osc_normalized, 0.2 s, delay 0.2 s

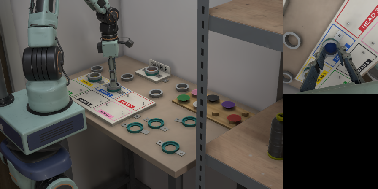R 414 188 57, 0 0 -100, -61 -79 0, 36. Base. Camera -537 -1224 876, 54 70 -47, 77 -63 -5

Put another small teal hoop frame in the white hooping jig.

[-0.052, -0.239, 0.042, 0.000, 0.000, -0.098, -0.03, 0.000, 0.000, 0.000]
